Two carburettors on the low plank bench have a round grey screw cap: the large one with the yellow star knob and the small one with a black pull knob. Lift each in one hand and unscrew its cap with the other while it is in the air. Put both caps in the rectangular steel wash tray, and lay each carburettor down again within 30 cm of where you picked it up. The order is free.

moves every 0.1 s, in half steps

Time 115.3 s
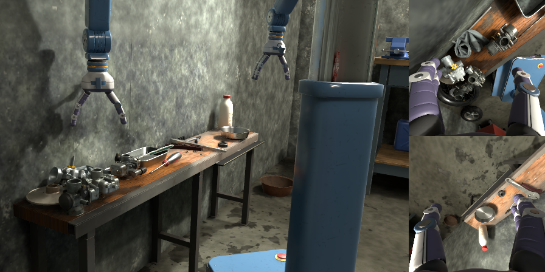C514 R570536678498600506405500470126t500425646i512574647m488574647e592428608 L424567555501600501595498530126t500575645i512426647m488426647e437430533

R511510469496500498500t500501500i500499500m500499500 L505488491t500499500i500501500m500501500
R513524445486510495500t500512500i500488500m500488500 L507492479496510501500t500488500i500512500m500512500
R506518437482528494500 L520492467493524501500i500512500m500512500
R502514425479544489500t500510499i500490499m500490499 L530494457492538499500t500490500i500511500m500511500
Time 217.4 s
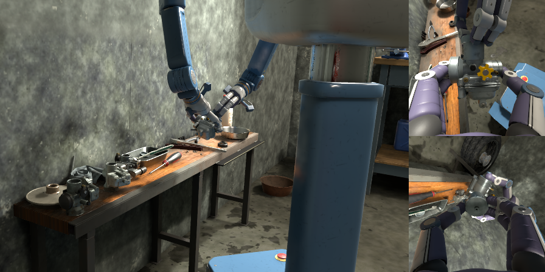C514 R514567600444548433531437429033t500473645i512524646m488523646e573470598 L506573589536568564578516439065t500548645i512466646m488467646e475456570

R502494493527476535500i500478493m500480493
R502494493553454565500
R501494494565442581500
R501494494569438586500
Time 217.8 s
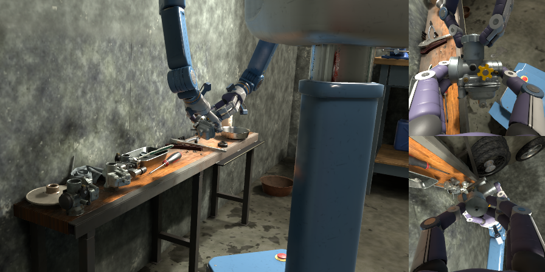C514 R514567600445548432572487432033t500473645i512523646m488522646e573470598 L506573589536568564578516439065t500548645i512466646m488467646e474456570

R502494493569438586500
R502494493568440584500
R501494494568440584500
R501494494566440585500
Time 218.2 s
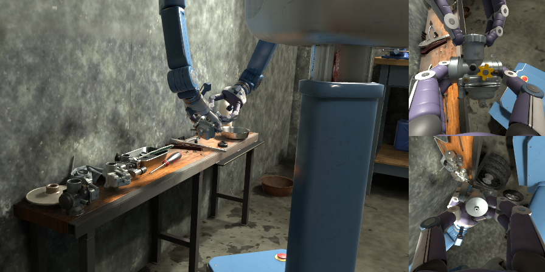C514 R514567600446549432579558480033t500473645i512523646m488522646e573471598 L506573589536568564578516439065t500548645i512466646m488467646e474456570

R501494494568440587500
R502494493568440587500
R501492492568440584500
R499492493568440584500 L502498496500500500500
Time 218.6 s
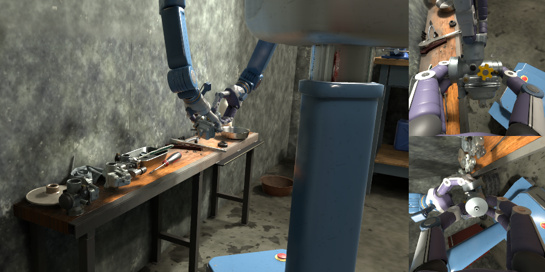C514 R514567600446549432535587535033t500473645i512523646m488522646e573470598 L506573589536568564578516439065t500548645i512466646m488467646e474456570

R499492493566440585500
R499494493568438587500
R502494493566440585500
R502492493566438585500
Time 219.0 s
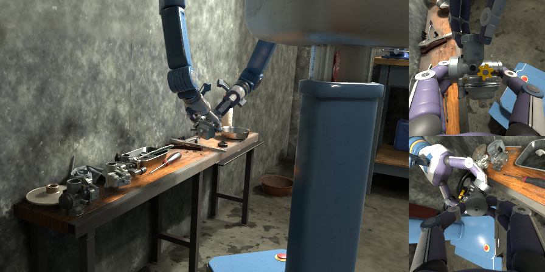C514 R514567600446550433456552574033t500473645i512523646m488523646e572470598 L506573589536568564578516439065t500548645i512466646m488467646e474456570

R501492492569438586500
R501492492569438586500
R501494492566438585500
R502494493566438585500
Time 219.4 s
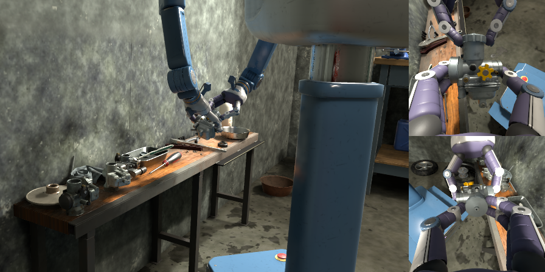C514 R514567600445550433417477551033t500473645i512523646m488523646e572469598 L506573589536568564578516439065t500548645i512466646m488467646e474456570

R502494493568438584500
R502494493568440584500
R501494492569438586500
R501494492569438586500
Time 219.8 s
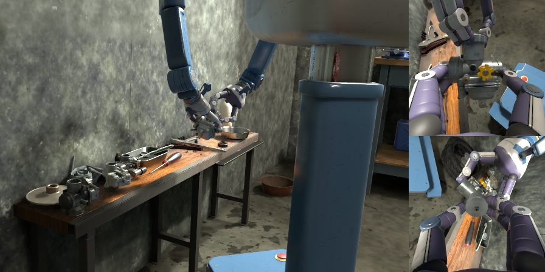C514 R514567600444549433440420491033t500473645i512523646m488522646e573469598 L506573589536568564578516439064t500548645i512466646m488467646e474456570

R501494494568438584500
R501494494564442579500
R502494493541464552500
R502494493516486521500
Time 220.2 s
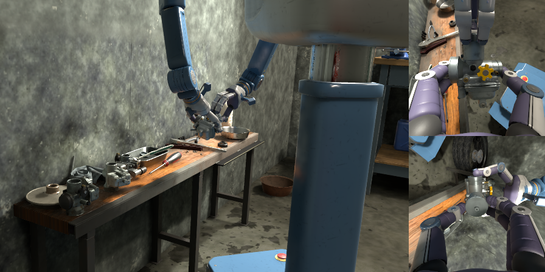C514 R514567600444549433487415449033t500473645i512523646m488522646e573470598 L506573589536568564578516439065t500548645i512466646m488467646e474456570

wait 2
Rt500520493i500484495m500485495
Rt500507499i500494499m500495499
Rt500499500i500501500m500501500
Rt500497500i500503500m500503500
Rt500496500i500505500m500505500
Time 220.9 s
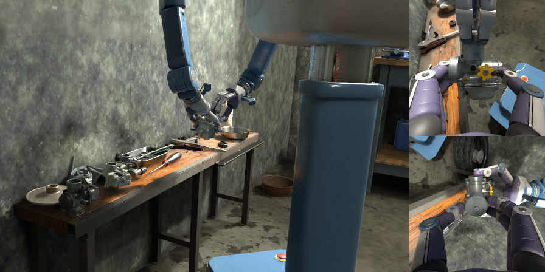C514 R514567600445549433489416448038t500470645i512526647m488525646e573470598 L506573589536568564578516439065t500548645i512466646m488467646e475456570

Rt500495500i500508500m500508500
Rt500495500i500506500
Rt500499500m500504500
R501494492496504495500
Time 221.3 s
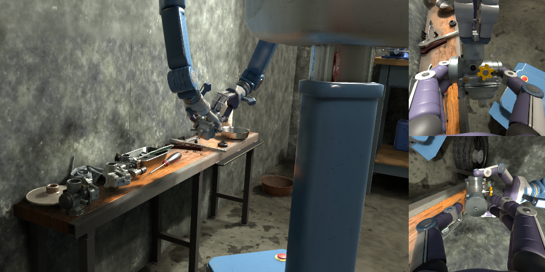C514 R514567600445549433489415448049t500466645i512532647m488532646e573470598 L506573589536568564578516439065t500548645i512466646m488467646e475456570

R502494493473524468500
R501494494449546438500
R501494494436558421500
R501494494433560418500
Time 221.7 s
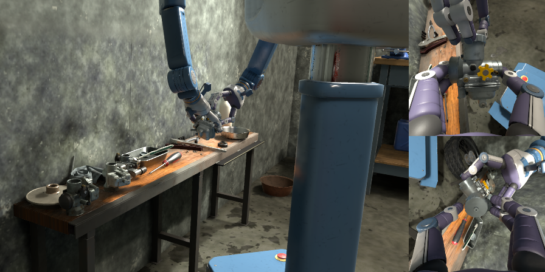C514 R514566600445549433441420490048t500467645i512532647m488532646e573469598 L506573589536568564578516439065t500548645i512466646m488467646e475456570

R502494493432562416500
R502494493432562416500
R501494494431562417500
R501496494431562417500
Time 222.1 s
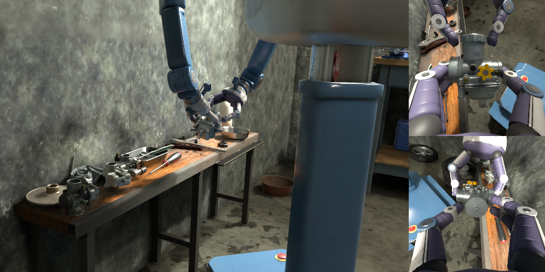C514 R514566600445550433416468544048t500467645i512532647m488532646e573469598 L506573589536568564578516439065t500548645i512466646m488467646e475456570

R502496493432562416500
R502494493436558421500
R499492493459536451500
R499494493482514481500
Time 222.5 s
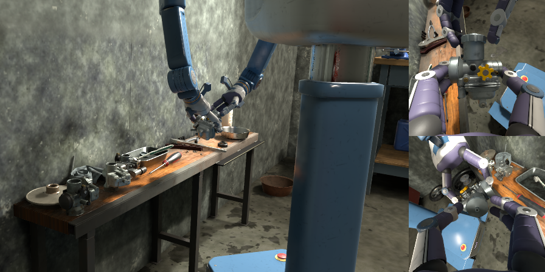C514 R514566600446550432440533573048t500467645i512532647m488532646e572469598 L506573589536568564578516439065t500548645i512466646m488467646e475456570

hold
hold
Rt500504500i500495500m500495500
R502494493501500502500
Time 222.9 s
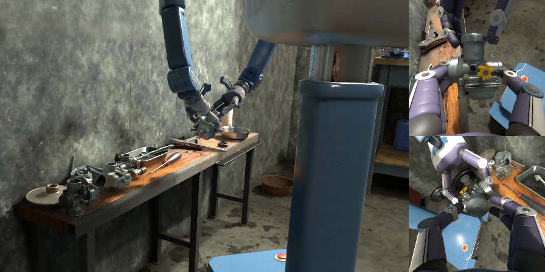C514 R514567600446550432440534573044t500468645i512530647m488530646e572470598 L506573589536568564578516439065t500548645i512466646m488467646e475456570

Rt500504500i500495500
Rt500504500i500495500m500496500
Rt500504500i500495500m500496500
Rt500504500i500495500m500496500
Rt500501500i500499500m500499500
Rt500510497i500492497m500492498
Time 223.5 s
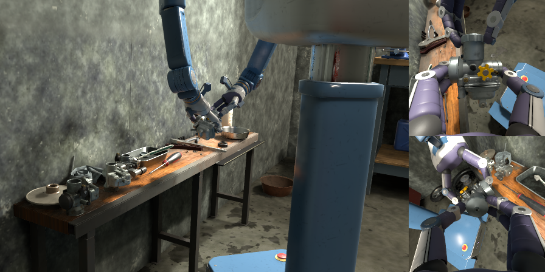C514 R514567600446550432440534573036t500472645i512525647m488526647e572470598 L506573589536568564578516439065t500548645i512466646m488467646e475456570

Rt500521492i500484494m500484495
Rt500528489i500479492m500479493
R501494494505496506500
R501494494527476535500i500479493m500479493
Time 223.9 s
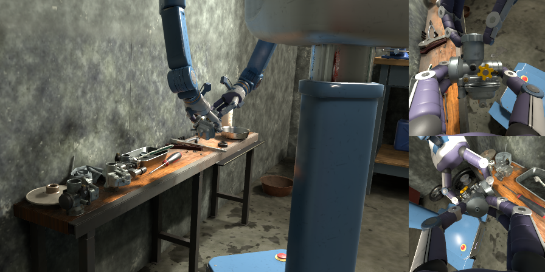C514 R514567600446550432437529572033t500474645i512524646m488525646e572470598 L506573589536568564578516439065t500548645i512466646m488467646e475456570

R502494493552454563500
R502494493565444581500
R501494494569440586500
R501494494568438584500
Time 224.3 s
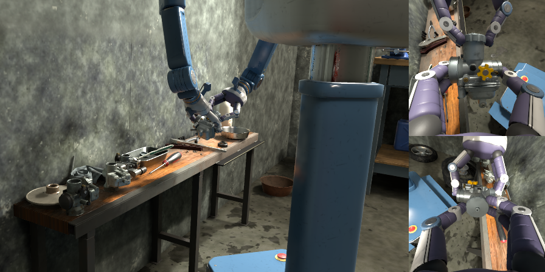C514 R514567600445550433417459538032t500474645i512523646m488524646e572469598 L506573589536568564578516439065t500548645i512466646m488467646e475456570

R501494494568438584500
R501494494568440584500
R501494494568440587500
R501492494568440584500
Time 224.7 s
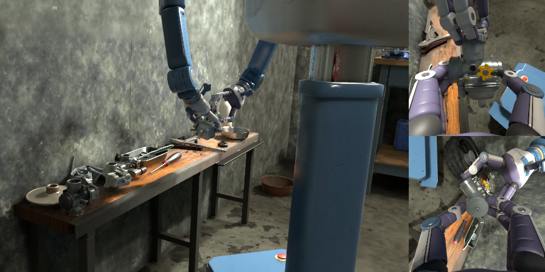C514 R514567600444549433454414475032t500474645i512523646m488524646e573469598 L506573589536568564578516439065t500548645i512466646m488467646e474456570

R502492493564442579500
R502490496541462552500
R506490498
R506490498502498503500
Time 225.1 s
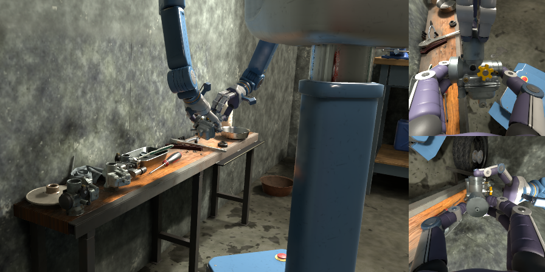C514 R514566601444549432489415448032t500474645i512523646m488524646e573470598 L506573589536568564578516439065t500548645i512466646m488467646e474456570

hold
hold
hold
R509488505
R519480515
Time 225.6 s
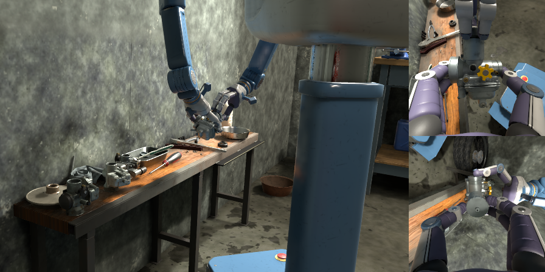C514 R515565602445549433489415448032t500474645i512523646m488524646e574469599 L506573589536568564578516439065t500548645i512466646m488467646e475456570

R527472522498502501500
R528468516494502502500 L495496494498498501500
R519468492480506503500 L470496481492488509500
R512470460462510504500 L438496462484476518500
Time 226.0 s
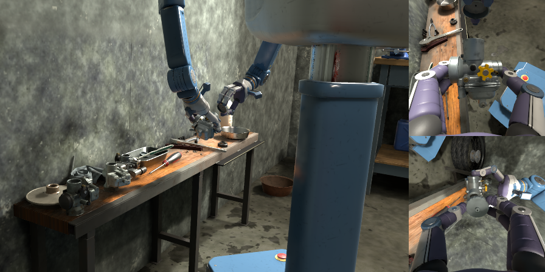C514 R520560606443544431489412453032t500474645i512523646m488524646e577467601 L504573588532570563579517441065t500548645i512466646m488467646e473455569

R506472432448514505500 L413496444474464522500
R500472419441514505500 L399496432468458525500
R498474416439514507500 L395498427467456523500
R499474420441514505500 L394500425466454521500
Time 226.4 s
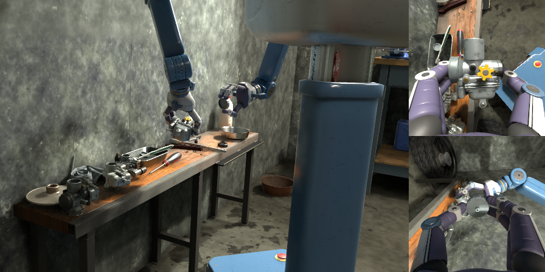C514 R520555591435514426489401492032t500474645i512523646m488524646e578473600 L484574575504585552590520461065t500548645i512466646m488467646e461448560

R499476430447512503500 L391500425468450517500
R500482444457508503500 L389500426471446515500
R500488464474504502500 L389500429473444514500
R501492482487502503500 L388500430474444512500
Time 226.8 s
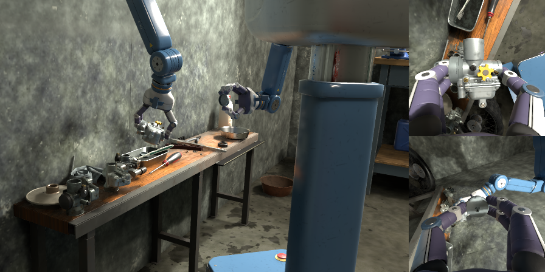C514 R519551580430490430491403523032t500474645i512523646m488524646e576479598 L460575561479593530596525491065t500548645i512466646m488467646e445445544

R501494492 L390500431476444511500
L387502426476442511500
R502496496 L387504423477442510500
L389510419479442506500
